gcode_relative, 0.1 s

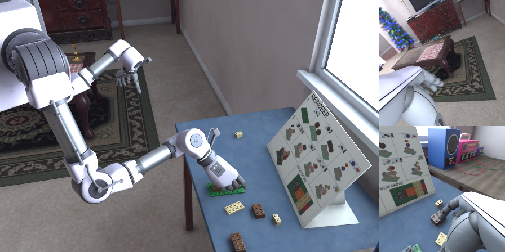R 478 -469 841, 49 7 -87, 0 -100 -8, 42, tips 15 7 124, 24 85 126, 5 43 74, -11 40 66, -27 38 59. L 520 273 865, 12 0 -99, 4 -100 0, 96, tips 15 12 123, 26 -105 124, 5 -106 125, -16 -106 122, -40 -102 103. Base. Camera -128 -1023 1664, 49 64 -59, 79 -62 -2

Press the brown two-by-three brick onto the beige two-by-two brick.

T1 G91 G1 X1.8 Y-11.3 Z-3.1 A-0.1 B-0.2 C5.9 S42.4
